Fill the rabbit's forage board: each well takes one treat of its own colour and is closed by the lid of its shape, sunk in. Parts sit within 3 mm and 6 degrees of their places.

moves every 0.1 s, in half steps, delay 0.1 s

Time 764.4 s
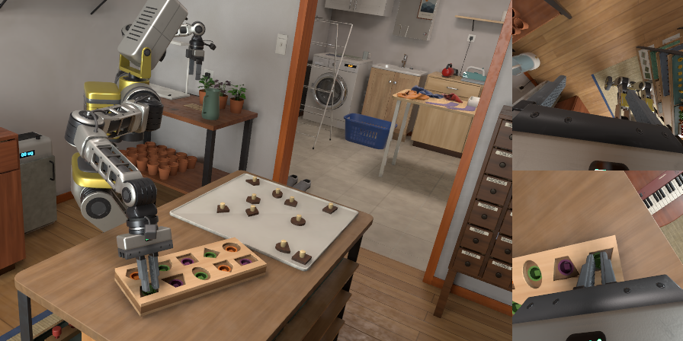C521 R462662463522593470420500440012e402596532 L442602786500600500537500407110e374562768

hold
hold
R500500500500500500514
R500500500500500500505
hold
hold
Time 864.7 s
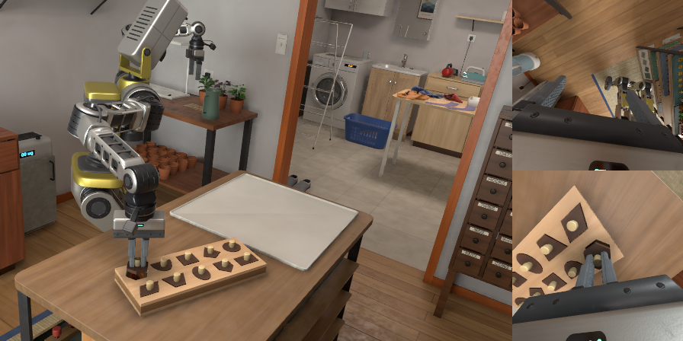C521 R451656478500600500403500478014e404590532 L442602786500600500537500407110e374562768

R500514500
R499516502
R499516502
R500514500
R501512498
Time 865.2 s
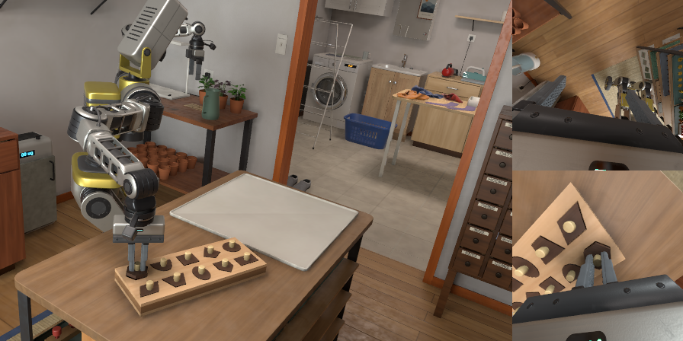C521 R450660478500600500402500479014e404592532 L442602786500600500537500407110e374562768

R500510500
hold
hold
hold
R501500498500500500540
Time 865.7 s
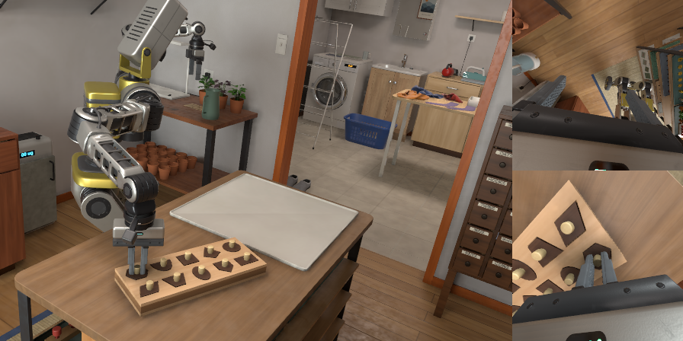C521 R451661478500600500402500479014e404593532 L442602786500600500537500407110e374562768

R501500498500500500540
R500500500500500500540
R500500500500500500513
hold
hold
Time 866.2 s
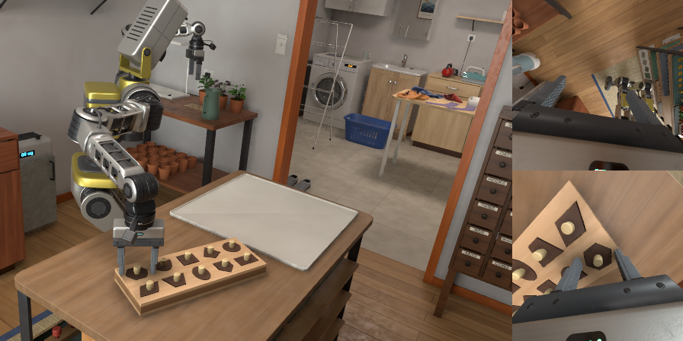C521 R451661478500600500402500479060e404593532 L442602786500600500537500407110e374562768

R500488500
R500470500
R500450503
R505432504
R519424514
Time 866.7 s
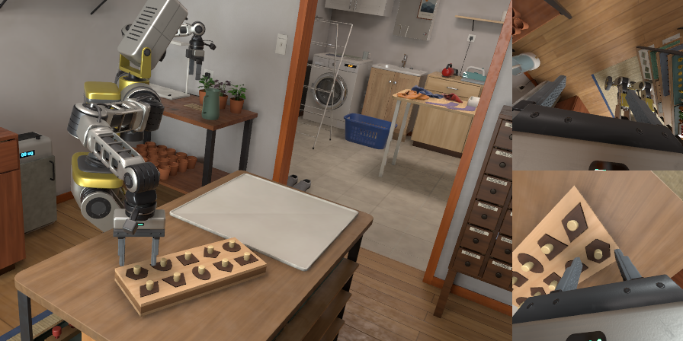C521 R451653478500600500402500479060e404590532 L442602786500600500537500407110e374562768

R545426530e510474503
R566438546
R575456553
R567474547
R548490533
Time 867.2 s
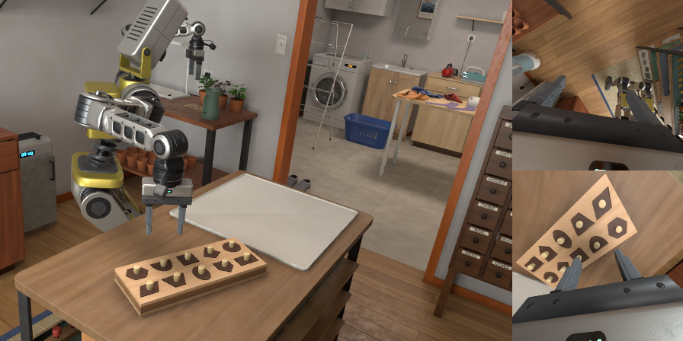C521 R466637488500600500402500478060e408583532 L442602786500600500537500407110e374562768

R525498516
hold
R502500501
hold
hold
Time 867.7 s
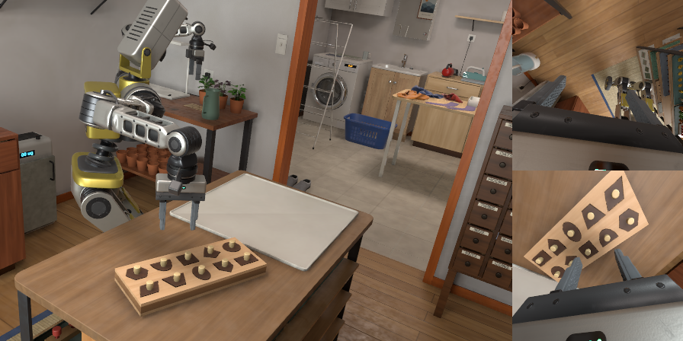C521 R471636491500600500402500479060e411582532 L442602786500600500537500407110e374562768

hold
hold
hold
hold
hold
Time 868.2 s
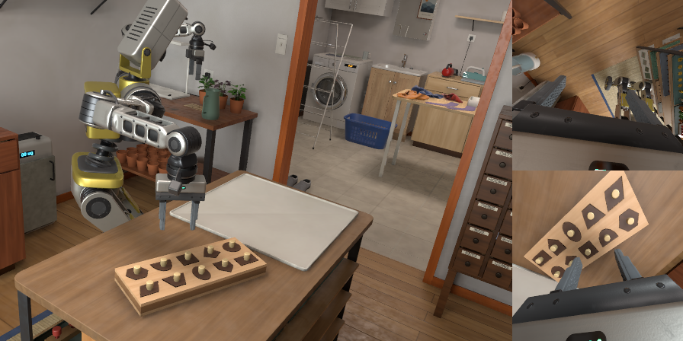C521 R471636491500600500402500479060e411582532 L442602786500600500537500407110e374562768

done
